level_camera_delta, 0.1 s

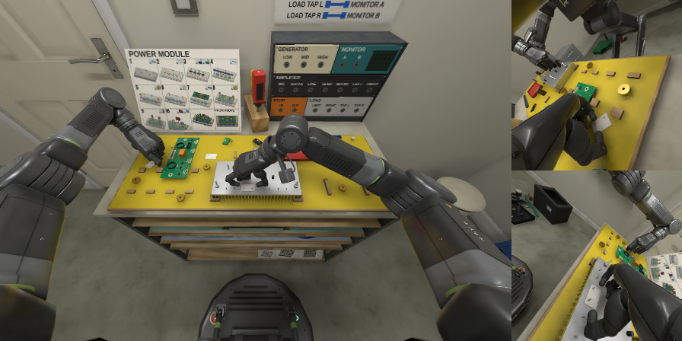R -24 446 283, -1 100 -2, -100 -1 1, 32, tips 16 14 107, 16 77 107, 6 46 63, -10 43 56, -22 42 50. L -368 479 406, 0 100 0, -83 0 56, 11, tips 17 -28 107, 18 -65 108, 6 -43 67, -10 -40 60, -21 -40 54. Base. Head 0 45. Camera 487, 0 79 61, 100 0 0

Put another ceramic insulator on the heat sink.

R502489500500499500501t501498500i500500500m500500500r500499500l501499500 L500501500500500500489t500494498i501508497m500500497r500499497l500499498 B500500500
